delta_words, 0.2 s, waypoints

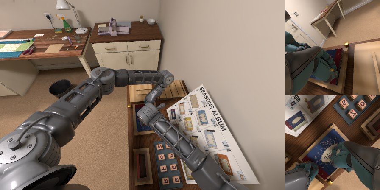R 8 614 306, -23 55 80, 15 83 -53, 0, tips 33 78 94, 29 111 121, 5 40 64, -10 37 58. L 50 657 398, -1 100 0, 74 1 67, 8, tips 20 -37 122, 23 -55 123, 6 -64 125, -10 -42 56. Base. Head 48 55. Camera 686, 0 81 58, 100 0 0

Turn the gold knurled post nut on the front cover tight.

R right 1 down 4 tipaway 1t500500500i500506498m500500500r500500500 L right 4 up 1 near 3 tipaway 0 open 2t500502500i501498499m500498500r500501501 B500500500
